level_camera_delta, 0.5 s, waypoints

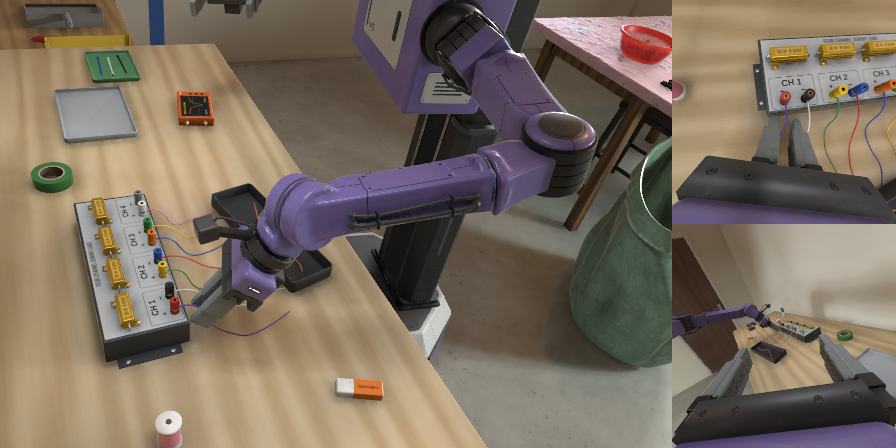R -152 405 1088, -4 7 -100, -99 15 5, 94. L -79 594 508, -54 84 -8, -14 0 99, 18. Camera 630, 10 63 77, 99 -16 0

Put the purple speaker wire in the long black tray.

L500500500500500500493
